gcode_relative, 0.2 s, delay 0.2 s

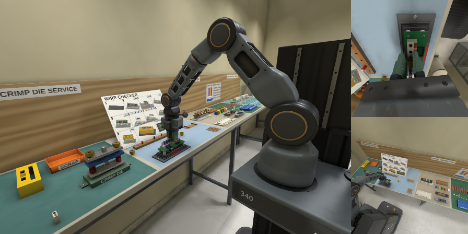R 111 -456 66, -1 -1 -100, -30 95 0, 17. Base. Camera 572 111 366, -63 -74 -26, -75 65 -3

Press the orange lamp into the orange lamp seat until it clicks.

G91 G1 X-2.7 Y-8.3 Z16.8 A0.0 B0.0 C-0.5 S16.9
